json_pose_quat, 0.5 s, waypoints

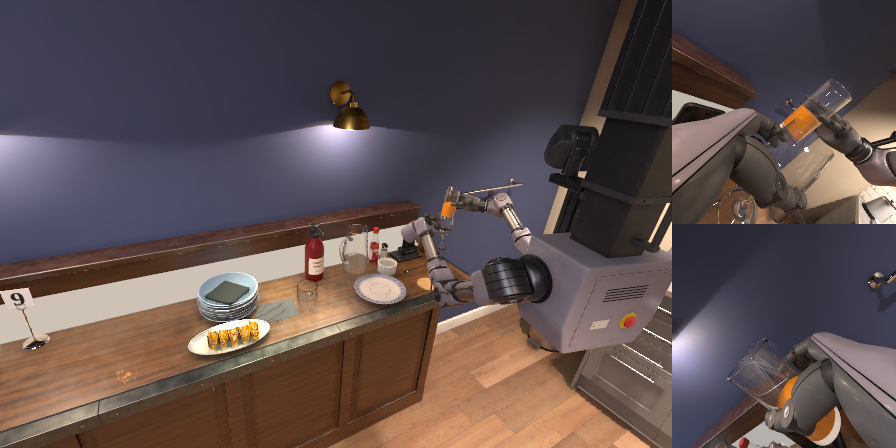R 785 -65 313, 9 99 -12, 100 -9 1, 53, tips 14 13 124, 23 80 125, 5 82 125, -14 83 122, -35 80 109. L 692 3 234, -9 -98 -18, -100 9 0, 74, tips 15 -6 126, 25 -94 126, 5 -96 125, -15 -91 121, -37 -91 108. Base. Camera -572 837 864, 88 -22 -41, -23 -97 5
{"right": {"position": [0.785, -0.065, 0.313], "rotation": [0.447, -0.550, -0.507, -0.490], "gripper": 0.053, "thumb": [0.014, 0.013, 0.124], "index": [0.023, 0.080, 0.125], "middle": [0.005, 0.082, 0.125], "ring": [-0.014, 0.083, 0.122], "little": [-0.035, 0.080, 0.109]}, "left": {"position": [0.692, 0.003, 0.234], "rotation": [0.473, 0.519, -0.565, 0.433], "gripper": 0.074, "thumb": [0.015, -0.006, 0.126], "index": [0.025, -0.094, 0.126], "middle": [0.005, -0.096, 0.125], "ring": [-0.015, -0.091, 0.121], "little": [-0.037, -0.091, 0.108]}, "base": [0.000, 0.000, 0.000]}

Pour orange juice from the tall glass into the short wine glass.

{"right": {"rotation": [0.445, -0.550, -0.509, -0.491], "gripper": 0.038, "thumb": [0.017, 0.045, 0.117], "index": [0.023, 0.062, 0.122], "middle": [0.005, 0.070, 0.123], "ring": [-0.014, 0.078, 0.121], "little": [-0.034, 0.079, 0.110]}, "left": {"position": [0.692, 0.004, 0.234], "gripper": 0.059, "thumb": [0.018, -0.032, 0.124], "index": [0.024, -0.080, 0.127], "middle": [0.005, -0.086, 0.125], "ring": [-0.015, -0.092, 0.121], "little": [-0.038, -0.091, 0.108]}, "base": [0.000, 0.000, -0.001]}
